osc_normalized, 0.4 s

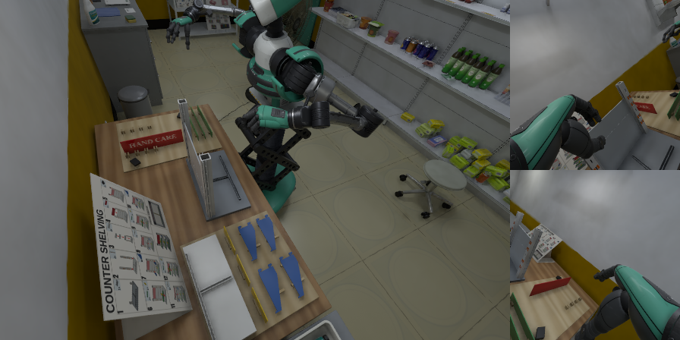R 353 -367 1091, 35 39 -85, 77 40 50, 96, tips 15 -12 123, 23 102 126, 7 106 126, -10 40 67, -21 39 60. L 304 347 1098, 35 -40 -85, -75 43 -51, 24, tips 15 -27 124, 24 -66 126, 6 -66 125, -10 -40 66, -22 -39 60. Base. Camera 603 874 1582, -35 -56 -75, -89 44 9

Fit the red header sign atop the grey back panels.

[0.000, 0.000, 0.000, 0.000, 0.000, 0.000, -1.00, 0.000, 0.000, 0.000, 0.000, 0.000, 0.000, 0.000, 0.000, 0.000, 0.000, 0.000, 0.000, 0.000, 0.000, 0.000, 0.003, 0.000, 0.000, 0.005, -0.002, 0.000, 0.50, 0.000, 0.000, 0.000, 0.000, 0.000, 0.000, 0.000, 0.000, 0.000, 0.000, 0.000, 0.000, 0.000, 0.000, 0.000, 0.007, 0.381, -0.003]
